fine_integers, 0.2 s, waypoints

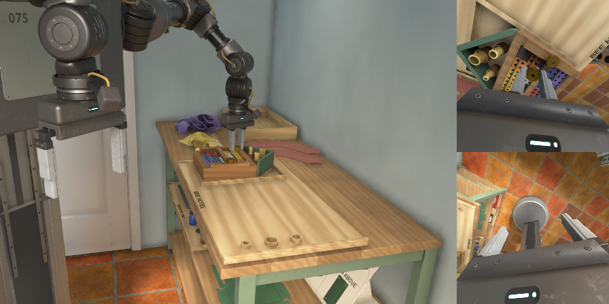R 366 -122 347, 0 0 -100, 0 -100 0, 110. L 122 686 133, 0 0 -100, -39 -92 0, 26. Base. Camera 858 -491 593, -52 79 -33, 83 56 3
36628,-12207,34718,31412,-1,-20,11000,12201,68562,13319,30781,-6227,-4,2612,0,0,0

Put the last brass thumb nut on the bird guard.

36667,-12244,34735,31416,-2,-10,11000,7248,71271,13540,31363,-1467,4,0,-17,0,-3
